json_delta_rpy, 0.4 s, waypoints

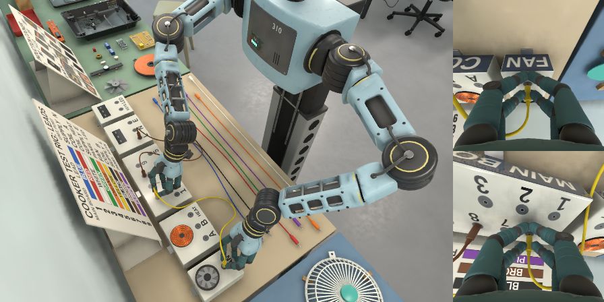R 541 81 74, 43 7 -90, -25 97 -4, 0, tips 19 -5 131, 19 7 131, -19 12 131, -19 -10 131. L 478 380 72, 43 4 -90, -1 100 4, 0, tips 18 5 131, 19 -7 130, -19 -12 131, -19 10 131. Base. Camera 664 572 912, -36 -48 -80, -83 55 4

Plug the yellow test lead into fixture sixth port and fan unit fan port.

{"right": {"position": {"x": 0.4, "y": 0.5, "z": -2.0}, "rotation": {"roll": -0.5, "pitch": 1.5, "yaw": 0.0}, "grip": 0.01, "thumb": {"thumb_x": 0.0, "thumb_y": 4.2, "thumb_z": -2.0}, "index": {"index_x": 0.0, "index_y": -7.7, "index_z": -3.1}, "middle": {"middle_x": 0.0, "middle_y": -10.2, "middle_z": -3.9}, "ring": {"ring_x": 0.0, "ring_y": 9.2, "ring_z": -3.8}}, "left": {"position": {"x": -0.1, "y": -0.1, "z": -2.1}, "rotation": {"roll": -0.1, "pitch": 3.5, "yaw": 0.0}, "thumb": {"thumb_x": 0.0, "thumb_y": -4.3, "thumb_z": -1.8}, "index": {"index_x": 0.0, "index_y": 6.4, "index_z": -2.8}, "middle": {"middle_x": 0.0, "middle_y": 10.8, "middle_z": -4.0}, "ring": {"ring_x": 0.0, "ring_y": -10.6, "ring_z": -4.0}}, "base": {"forward": 0.2, "left": 0.3, "turn_left": 0.0}}
